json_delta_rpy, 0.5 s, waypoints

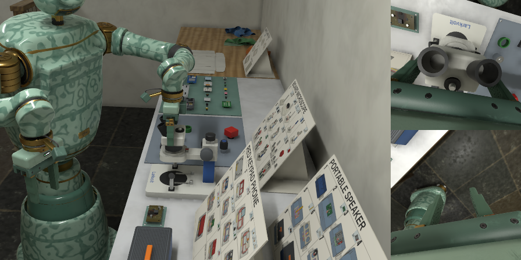R 436 -464 238, 0 0 -100, 0 -100 0, 53. L 501 28 189, 0 0 -100, -41 91 0, 110. Base. Camera 1117 -1066 826, -39 81 -44, 89 45 3

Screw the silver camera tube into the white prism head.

{"right": {"position": {"x": 0.0, "y": 0.1, "z": 0.2}, "grip": 0.49}, "left": {"position": {"x": 0.0, "y": 0.3, "z": 58.8}, "rotation": {"roll": 0.0, "pitch": 0.1, "yaw": 0.0}}}
